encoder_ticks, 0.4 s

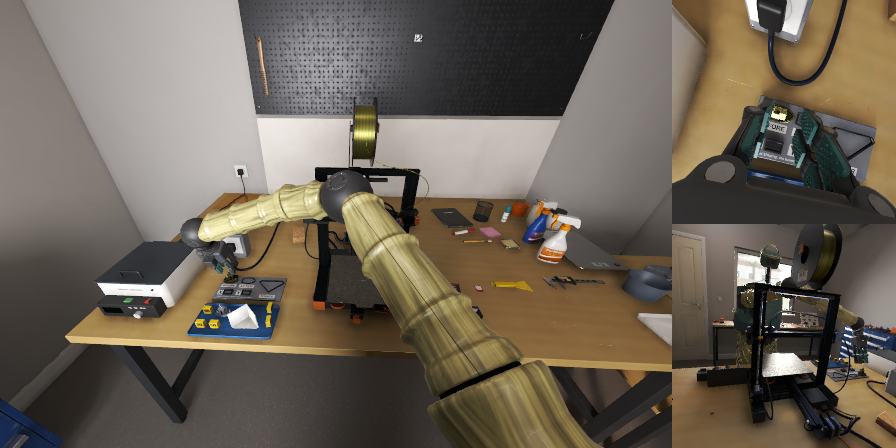R joints 103 2 60 71 89 67 92, 917 135 98, 37 -14 -92, -37 -93 0, 36. Torso joints 627. Base. Camera 136 -29 699, 81 -28 -52, -32 -95 0
3225,2070,2731,2854,3059,2805,3097,36,627,0,0,2048

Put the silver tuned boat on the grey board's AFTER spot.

3285,2079,2726,3036,3032,2825,3260,36,627,0,0,2048
